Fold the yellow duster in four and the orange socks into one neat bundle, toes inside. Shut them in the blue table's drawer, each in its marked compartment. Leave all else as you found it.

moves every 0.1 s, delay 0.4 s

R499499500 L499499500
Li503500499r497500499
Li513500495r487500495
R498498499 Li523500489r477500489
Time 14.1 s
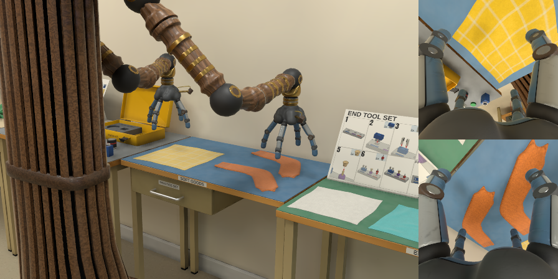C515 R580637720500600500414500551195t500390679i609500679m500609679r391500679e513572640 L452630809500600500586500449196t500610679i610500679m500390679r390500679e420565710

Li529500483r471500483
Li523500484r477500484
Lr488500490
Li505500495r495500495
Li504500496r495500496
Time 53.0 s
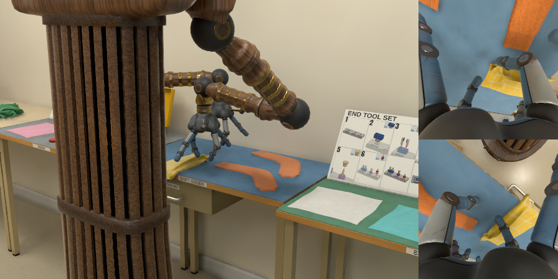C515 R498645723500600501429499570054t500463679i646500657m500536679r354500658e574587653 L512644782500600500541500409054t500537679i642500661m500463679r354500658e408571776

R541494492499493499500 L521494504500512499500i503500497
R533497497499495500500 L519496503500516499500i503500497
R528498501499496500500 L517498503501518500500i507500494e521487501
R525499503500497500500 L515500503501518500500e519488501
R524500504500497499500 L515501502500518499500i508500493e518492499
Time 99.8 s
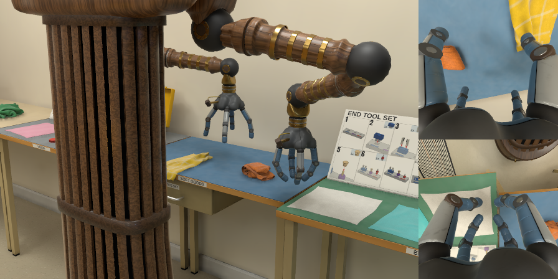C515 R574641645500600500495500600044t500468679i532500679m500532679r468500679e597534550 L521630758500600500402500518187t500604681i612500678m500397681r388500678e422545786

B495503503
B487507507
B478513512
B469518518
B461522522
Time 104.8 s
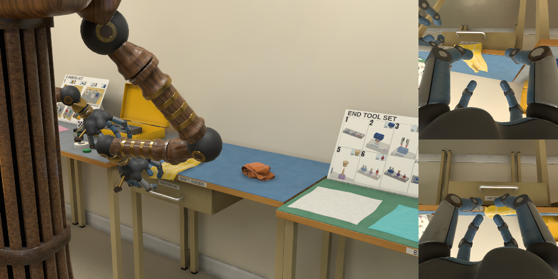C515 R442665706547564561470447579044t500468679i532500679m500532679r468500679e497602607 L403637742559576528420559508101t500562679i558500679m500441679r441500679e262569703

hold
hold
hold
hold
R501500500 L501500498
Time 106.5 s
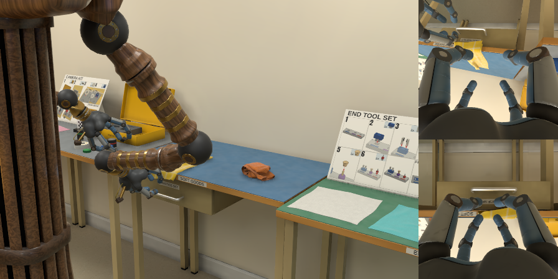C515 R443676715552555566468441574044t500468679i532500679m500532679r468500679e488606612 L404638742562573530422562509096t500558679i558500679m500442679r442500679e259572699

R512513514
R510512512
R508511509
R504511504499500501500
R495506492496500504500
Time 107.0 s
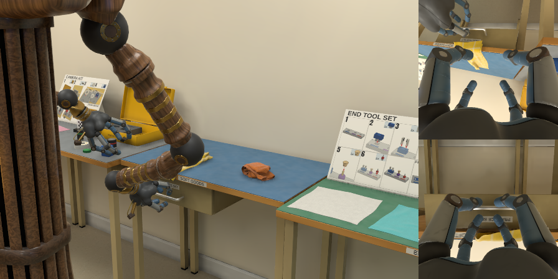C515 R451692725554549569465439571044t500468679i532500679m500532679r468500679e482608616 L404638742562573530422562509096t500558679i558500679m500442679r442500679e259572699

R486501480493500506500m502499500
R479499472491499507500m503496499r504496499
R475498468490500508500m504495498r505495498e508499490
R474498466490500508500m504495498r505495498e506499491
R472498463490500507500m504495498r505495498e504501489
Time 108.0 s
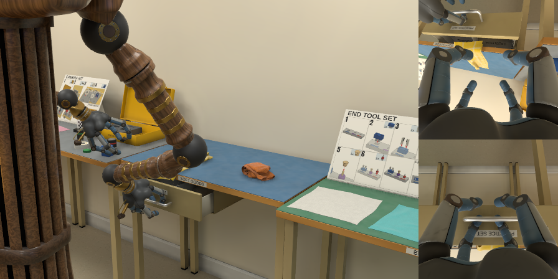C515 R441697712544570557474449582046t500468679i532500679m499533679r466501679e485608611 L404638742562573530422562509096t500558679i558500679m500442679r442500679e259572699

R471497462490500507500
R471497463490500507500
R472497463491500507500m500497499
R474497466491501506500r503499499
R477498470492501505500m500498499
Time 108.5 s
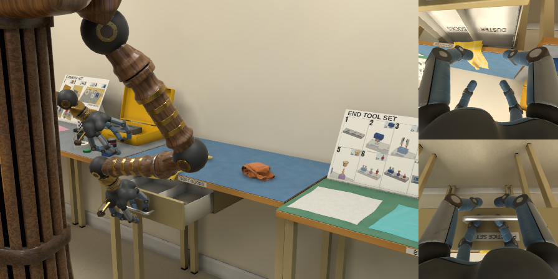C515 R425696691533584543480462590043t500468679i532500679m501531679r469499679e485609605 L404638742562573530422562509096t500558679i558500679m500442679r442500679e259572699

R483498478494500504500r503500499
R489498485496500503500
R495499492m500499500r503501499
Rm500499500
R500499499r502501499
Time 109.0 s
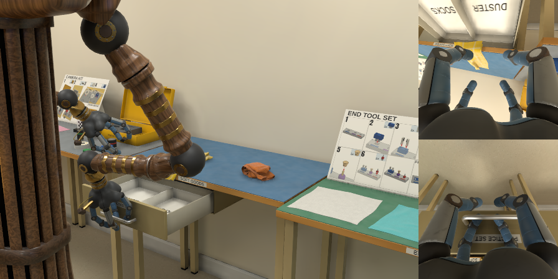C515 R410695672522593528485475596043t500468679i532500679m501530678r469498679e483612600 L404638742562573530422562509096t500558679i558500679m500442679r442500679e259572699

Rm500500499
R500498500t500498500i502500500m500503500r499500499
R501492501t500492500i508500500m500509500r492500499
R502485501m500510500r491500499
R499474497500500500500r491500500
R496463492m499506501r493501501
R493456488m499502501r497500501
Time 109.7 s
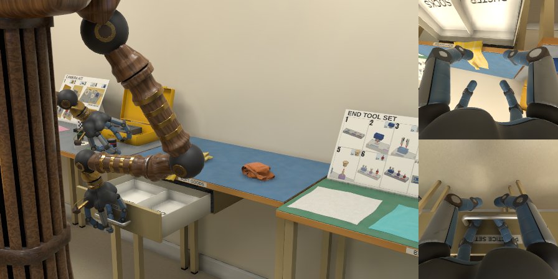C515 R407695668519595525485478596044t500468679i532500679m500531678r469500678e483612600 L404638742562573530422562509096t500558679i558500679m500442679r442500679e259572699

R494452488500500500500t500497500i503500500m500503501r497500501 L501500498
R502453493503499501500t500491500i509500500m500507500r493500501 L504502496501500500500
R513457500507498501500t500486500i514500500m500512500r488500501 L508505494502500499500
R527466508511496502500t500485500i515500500m500514500r486500500 L513508491503500498500
R537474515515495504500 L516510488504500497500
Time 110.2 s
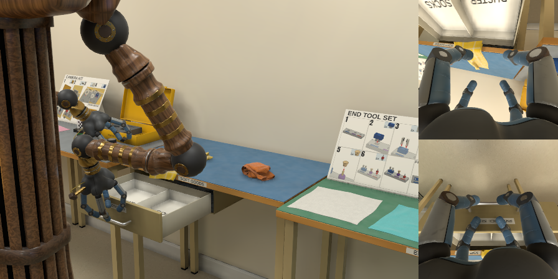C515 R405679666519595525485478596062t500460679i540500679m500542679r458500678e484611600 L404638742562573530422562509096t500558679i558500679m500442679r442500679e259572699

R542480521516494505500t500496500e555458479 L517513487504500497500
R542484524516494504500t500502500i499500500m500499500r501500500 L517514488504500497500t500497500i498500500m500502500r503500500
R538492528516496499500 L516515491505499496500t500498500i497500500m500503500
R533499532515498495500 L515516493506499496500t500494498i491500498m500509498r509500498
R530506537514499492500 L514518495507499496500t500499500i499500500m500501500r501500500
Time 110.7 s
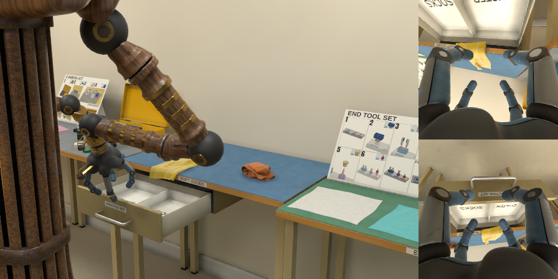C515 R414658669513590541481462590093t500443679i556500679m500556679r444500679e501600598 L409642739564570532424564512096t500558679i558500679m500442679r442500679e263579695

R529511540514500490500 L513518497507499496500m500500501
R527513541514501489500 L513519497507499495500i503500501
R526513540513501489500 L514519496507499495500
R525513539512501489500e491507512 L513517497506498496500
R524513536512501490500e491507512 L512516497506499496500
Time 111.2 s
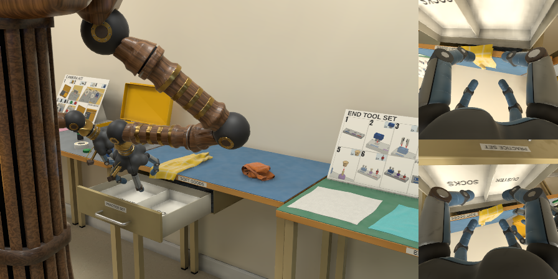C515 R434654686512575565473440575091t500445679i555500679m500555679r445500679e516586591 L418650735568562539429568518086t500553678i552500678m500448678r448500678e269595684

R519510528510501493500 L509513498505499497500
R513506519506500495500 L505509498503499498500
R506503509503500497500 L502503498
R501501502
L499499500
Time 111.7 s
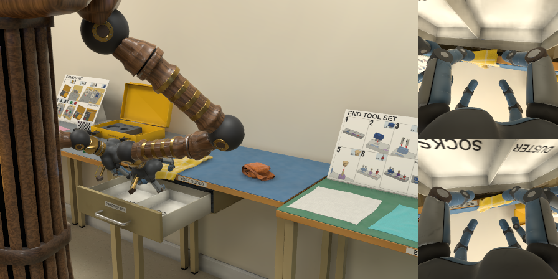C515 R449661709527554580461431560090t500445679i555500679m500555679r445500679e512590597 L426660734572551547434571526090t500555679i555500679m500446679r445500679e277608670

hold
hold
hold
hold
L498499500
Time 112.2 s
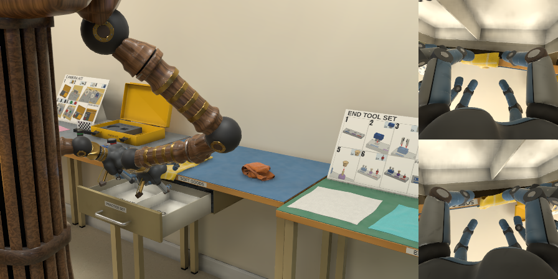C515 R453663715529548583458429556090t500445679i555500679m500555679r445500679e510591598 L428663734573548549435571527090t500555679i555500679m500446679r445500679e280611665

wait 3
R504504504501503497500t500499500i501500500m500501500r499500500 L502504505504496500500t500501500i501500500m500499500r499500500
R509510508503507494500 L505510511507493499500
R512513510503510492500 L507513514509490499500e533525461
R513513512503511491500 L507514516510488499500e540523460
R512511512503510492500 L509511515508490500500e541519464
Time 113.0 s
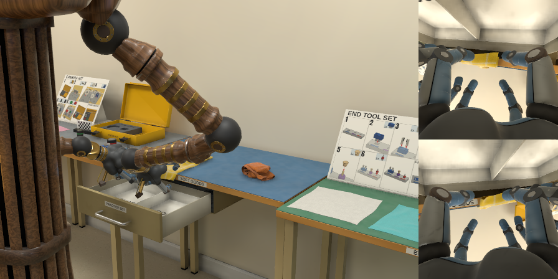C515 R453663715529548583458429556090t500445679i555500679m500555679r445500679e510591598 L428663734573548549435571527090t500555679i555500679m500446679r445500679e279611666

R512507512502508494500 L510507514505493500500
R512504513500505497500 L509504515503494500500
R512502513499504498500 L510502515502495501500
R511500512499503499500 L509501512501496501500
R507499510500502500500 L508500510501497501500
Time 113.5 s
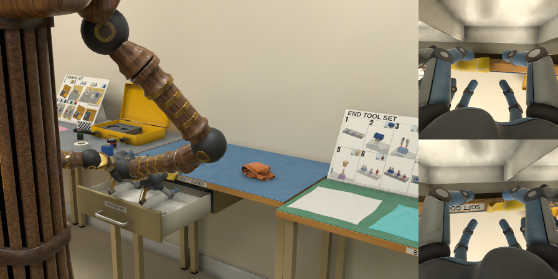C515 R460669721548539578458432560092t500444679i556500679m500556679r444500679e498601602 L431669743564539567431568526091t500555679i555500679m500445679r445500679e296622647

R506499508500502499500t500503500i497500500m500497500r502500500 L506499508t500498500i498500500m500502500r502500500e526503488
R503498504t500503499i496500499m500495499r504500499 L503499503500498500500i497500500m500504499r503500500
R500496500t500502500i498500500m500498500r502500500 L499497499t500494499i491500498m500510498r509500498
R498495498t500501500i499500500m500499500 L497496496t500497500i497500500m500504500r503500500
R497496497t500505499i494500499m500493499r506500499 L495496496t500498500i497500500m500503500r503500500
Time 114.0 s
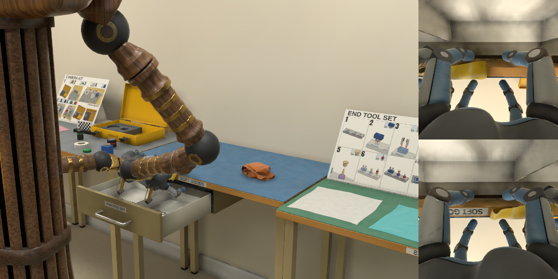C515 R467671728556537574460434563092t500444679i556500679m500556679r444500679e494603606 L437670752558537573428566523091t500555679i555500679m500445679r445500679e312625640

R497497497t500502500i499500500m500498500r501500500 L496496496t500493498i491500498m500509498r509500498
R497497497t500504500i496500500m500495500r504500500 L497497496t500497501i497500501m500503501r503500501
R497497497t500503501i496500501m500496501r503500501 L497497495t500497501i497500501m500503501r503500501
R497496497t500504500i494500500m500495500r506500500 L496497496t500498501i498500501m500502501r502500501
R497496497t500505500m500495500 L497496497500501500500t500495500i496500500m500504500r504500500
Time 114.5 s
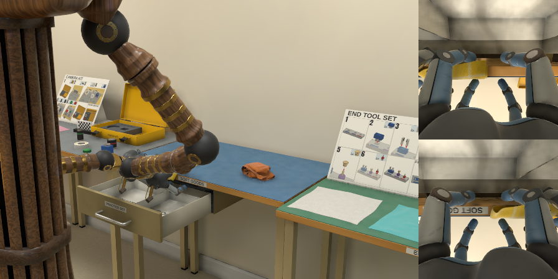C515 R468669728557537574460434564084t500448679i552500679m500551679r448500679e494603607 L437669752556538574428566522080t500551678i550500678m500451678r450500678e316626636

R497497498t500505500i495500500m500494500r505500500 L498496496t500495500i496500500m500505500r505500500
R498497499500499501500t500505500i495500500m500495500r505500500 L498497497500501499500t500495500i496500500m500505500r504500500
R498496498t500505500i494500500m500495500r506500500 L498497498500501499500t500495500i496500500m500505500r504500500
R498496498501498500500t500505500i495500500m500494500 L498496497499502500500t500495500i496500500m500505500r504500500
R497497499501498500500t500505500i495500500m500495500r505500500 L498496497499502499500t500495500i496500500m500505500r504500500
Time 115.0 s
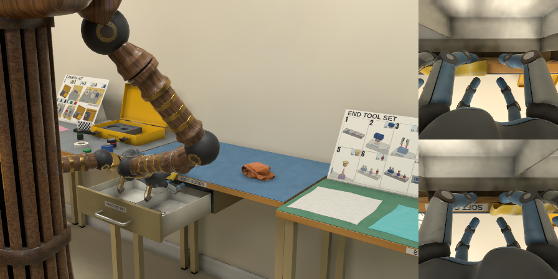C515 R466668727556537574460434564071t500454679i545500679m500545679r454500679e494603606 L436668750557538573428565522067t500544679i544500678m500458679r457500679e313626637

R497497500501498501500t500505500i495500500m500494500r505500500 L499496498500502499500t500495500i496500500m500505500r504500500
R497496499501497501500t500505500i495500500m500494500r506500500 L500497497500503499500t500495500i496500500m500505500r504500500
R498496499500497501500t500505500i495500500m500494500 L499497497499503499500t500495500i496500500m500505500r504500500
R498497499500497501500t500505500i495500500m500494500r505500500 L499497497499503499500t500495500i494500500m500505500r504500500
R497498500501496501500t500505500i495500500m500495500r505500500e507494502 L500497497499504499500t500495500m500505500r505500500
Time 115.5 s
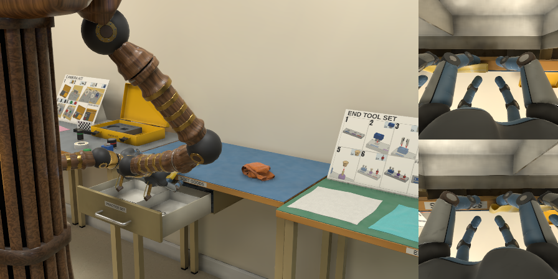C515 R465667726554537575459434562054t500462679i538500679m500536679r461500679e496602605 L436667749559538571429566524052t500536679i538500679m500465679r463500679e309625640

R496498500502496501500t500505500i495500500m500494500r506500500 L500497497499505498500t500495500i494500500m500505500r506500500
R497497500502495501500t500505500i495500500m500495500r505500500 L500498497499505498500t500495500m500505500
R496497499501495501500t500505500i495500500m500494499r505500500 L500498496499505499500t500495500i494500500m500505500r506500500
R496498499501495502500t500505500i495500500m500495499r505500500 L500497496499505499500t500495500m500505500r505500500
R497498500501495502500t500505500i495500500m500494500r505500500 L500498497499505498500t500495500i494500500m500506500r506500500
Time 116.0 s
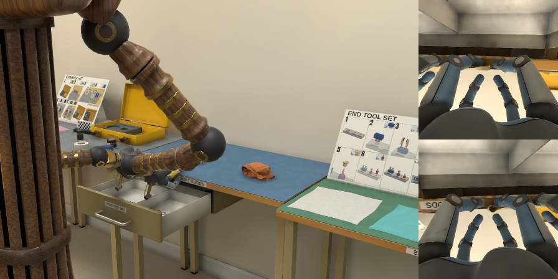C515 R464665727549538579457432559038t500470679i531500679m500528679r469500679e499600604 L436665748564537567432568527037t500528679i531500679m500472679r469500679e304624645

R498499500501496501500t500505500i494500500m500495500r505500500 L500499497499505498500t500495500i495500500m500506500r505500500
R498499499501496501500t500505500i494500500m500495500r505500500 L500499497499504499500t500495500i495500500m500506500r505500500
R498499499501496501500t500505500i494500500m500495500r506500500 L499499498499504499500t500495500i495500500m500505500r505500500
R498498500501497501500t500505500i494500500m500495500r506500500 L499499498499504499500t500495500i495500500m500506500r506500500
R497499500501496501500t500505500i494500500m500494500r506500500 L499499498499504499500t500495500i494500500m500507499r506500500
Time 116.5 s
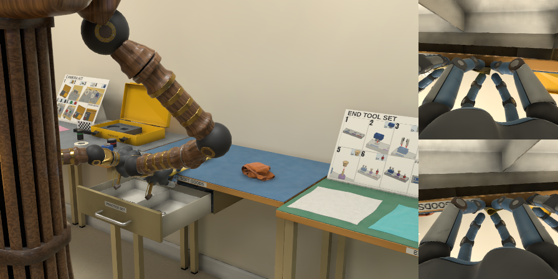C515 R462664727540537584454429553022t500478679i524500679m500520679r476500679e504596603 L437664746570537561436571531022t500520679i524500679m500479679r476500679e298621653

R497499499501496501500t500505500i493500499m500494499r506500499 L499499497499504498500t500495500i494500500m500507499r506500500
R498499499500497501500t500505500i493500499m500493499r507500499 L499499498t500494499i494500499m500507499r507500499
Rt500506499i492501498m500492500r507500499 L499499499500501500500t500493499i493499499m501509501r508500499
Ri491501498m501491500r503500498 Lt500495499i492499499m501510500r505500498
Rt500504498i490501499m501493496r506499497 Lt500497498i491500498m501510497r504501497
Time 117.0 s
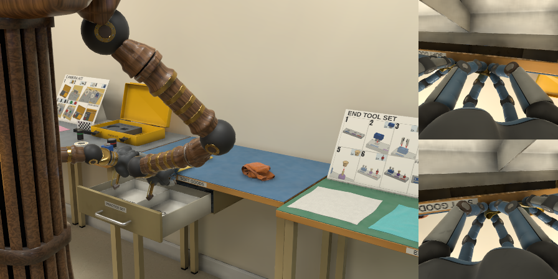C515 R461664727534536587451427549008t500486679i516500680m500514680r484500680e506594603 L438664745575536555440572535006t500513679i517500679m500487680r484500680e293617660

Rt500509495i485501492m501483490r516499492 Lt500492496i490499495m501512495r511501495
Rt500514492i477501485m501475484r524499487 Lt500486492i482499489m502522489r519501490
Rt500518489i472502479m502469480r529499482 Lt500480489i475499483m502530483r527501485
R499499500i472502481m502470481 L500500498t500479488i472499482m502532481r528501483
hold
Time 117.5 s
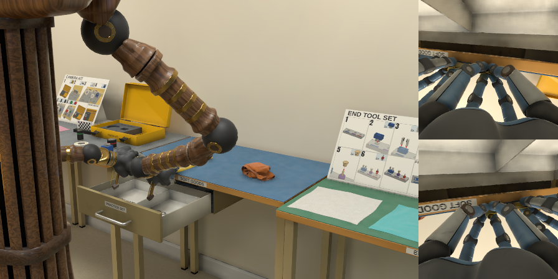C515 R460664727531536588451427547003t500490680i513499683m499512684r484501681e508593602 L437664745577536553442573535003t500512681i514501682m498489684r485499681e292616662

R499499499 Li473499482r528501482
hold
hold
hold
hold
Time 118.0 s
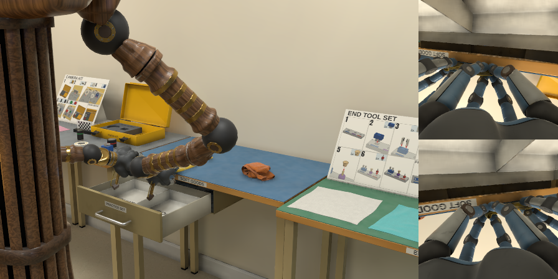C515 R460664727531536588451427547000t500491679i513498681m498511682r485502681e508593603 L438664745577536553442573535000t500510681i513501681m498490684r487499681e292617662

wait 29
R498487501497500503500 L498487501496500503500
R498473502493500506500 L497473503492500506500
R497465504489500508500e519475510 L497464504490500508500
R496461505487500509500e521471515 L497461504488500510500
R496458504487500510500e520469517 L497458504487500510500
R496458504487500510500e518468518 L497457503487500510500e502454555
R494458504487500510500e515467521 L495457504487500510500
R491458505488500510500e512468523 L493458504487500511500
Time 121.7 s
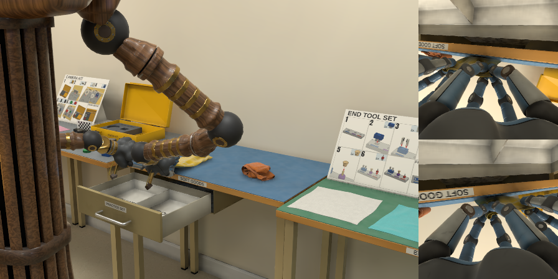C515 R460655728528547584457428555000t500491679i513498681m498511682r485502681e513587604 L437655746574547549436572528000t500510681i513501681m498490684r487498681e287608677

R488455506488500509500e509468527 L489455505489499512500
R485453507487500509500e506468530 L485451506490498513500
R480451507487500510500e502468533 L481450507490498514500
R477451507488500510500e498470534 L478451506491497514500
R474453505488500509500e495473534 L476453504491497514500
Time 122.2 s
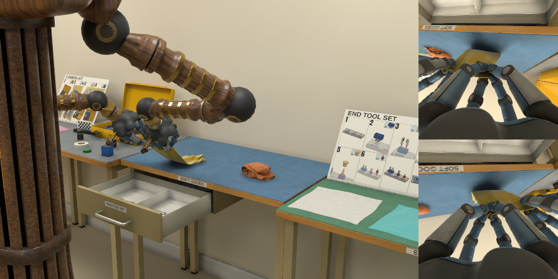C515 R456634730517570570470436571000t500491679i513498681m499511682r485502681e522570613 L434634748562570535423562510000t500510681i513501681m498490684r487498681e287583705

R473458501487500509500e492477532 L474457501491497514500
R470470493488500509500e491486525 L472468493492497513500
R468483483490500508500e491496518 L469483484492498511500
R469499474493500506500e492507509 L469499475493499508500
R471511469495500504500e493514502 L471510470494500505500
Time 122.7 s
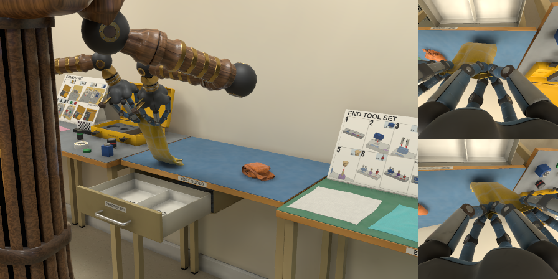C515 R445608733503586551480450584000t500491679i513498681m499511682r485502681e523553630 L422609750540588524409542497000t500510681i513501681m498490684r487498681e291556722

R472517467495500503500e494517499 L473517467495500504500
R474519468495500503500e494518498 L474520468495500504500
R478519472496500503500e494518497 L477519472496500503500
R482517476497500502500e494516497 L481517476497500503500
R484516479498500502500e495514497 L484516479497500502500
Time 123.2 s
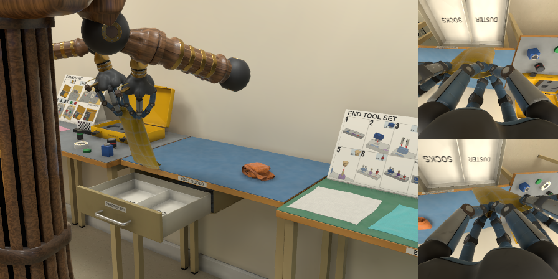C515 R428603722491593536486463592000t500491679i513498681m499511682r485503681e519552638 L406603740524596513404525491000t500510681i513501681m498490684r487498681e286547724

R485516481 L485516481
R486517481498499501500 L486517481499500501500
R487516482 L486517482499500502500
R487516482499500501500 L488516483498500502500
R489514484 L489514484
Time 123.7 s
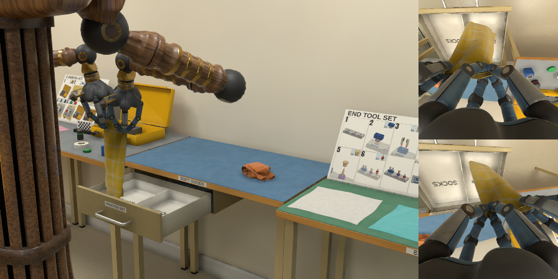C515 R417613708487594531487467594000t500491679i513498681m499511682r485503681e516561636 L394613725519598507403520489000t500510681i513501681m498490684r487498681e277554719

R494508491 L494508490
R498502497499500500500
hold
hold
hold
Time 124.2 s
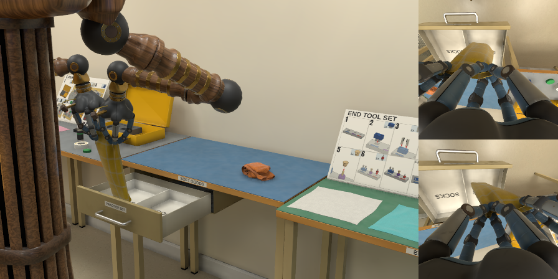C515 R409622699485595529487469594000t500491679i513498681m499511682r485503681e513569634 L387622716517598505402518489000t500510681i513501681m498490684r487498681e271560713

R500499498
hold
R500500497
hold
hold
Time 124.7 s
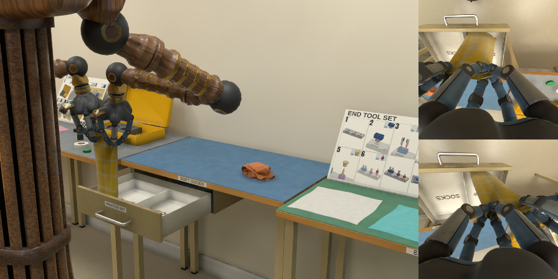C515 R409623698485595528487470595000t500491679i513498681m499511682r485503681e512569634 L386623715517598505402517489000t500510681i513501681m498490684r487498681e271560713

R500499499
hold
hold
hold
hold
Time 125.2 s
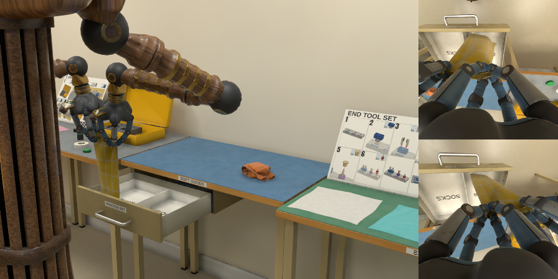C515 R409623698485595528487470595000t500491679i513498681m499511682r485503681e512570634 L386623715517598505402517489000t500510681i513501681m498490684r487498681e271560713

hold
hold
hold
hold
hold
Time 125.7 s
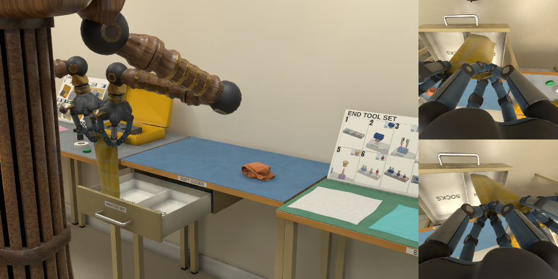C515 R409623698485595528487470595000t500491679i513498681m499511682r485503681e512569634 L386623715517598505402517489000t500510681i513501681m498490684r487498681e271560713

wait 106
R506508506501500500500 L505508506501500499500
R511517513502500499500e503500494 L510518513502500499500
R514522516503500498500e503500495 L513522516502500498500
R514522517503500498500e502501495 L514522517503500498500
R514521516502500498500 L514521516503499498500
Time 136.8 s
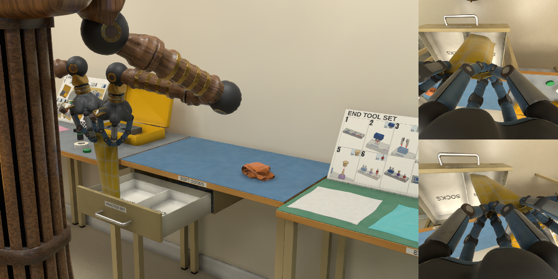C515 R409623698485595528487470594000t500491679i513498681m499511682r485503681e512569634 L387623716517598505402518489000t500510681i513501681m498490684r487498681e271560713

R514520516502500499500 L514520516502499498500
R514521517503500499500 L513521517503500498500
R515522518503500498500 L514522518503500498500
R515522518503500498500 L515522518503500498500e514507502
R515522518503500499500 L515522518503500498500
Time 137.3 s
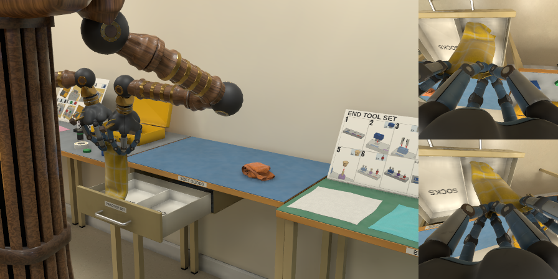C515 R417636708489594532486467593000t500491679i513498681m499511682r485503681e513570631 L394636725520598508403521489000t500510681i513501681m498490684r487498681e276565713

R515521518502500499500e498502501 L515521519503500498500
R515521518502500498500e498501503 L515521519503500498500
R515521518503500498500e496503502 L515521519503500498500
R515521518503500499500e496505501 L515521519502500498500
R516521519502500499500e495505503 L515521519502500498500
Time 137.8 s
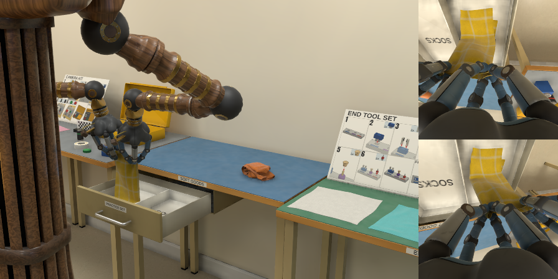C515 R425649719491593536485463592000t500491679i513498681m499511682r485503681e513573629 L402649736523597512403524490000t500510681i513501681m498490684r487498681e283570713

R514521517502500498500e494505504 L515521517503500498500
R509519510e494506502 L509519511
R502516501e495507499 L502515502
R492509489e496508496 L492509489
R484504479500501501500e498508493 L485505478499499500500
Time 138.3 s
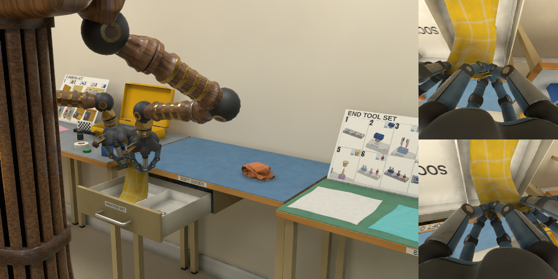C515 R434661730494592539484460590000t500491679i513498681m499511682r485503681e511575630 L411661747525596515404527491000t500510681i513501681m498490684r487498681e292574713

R481506474498500502500 L481506475498500501500
R481511475497500502500 L481511475497500502500
R482516477496500503500 L483516477497500503500
R484518478496500503500 L484518478496500503500
R485519479496500503500 L484519479495500504500e496504495
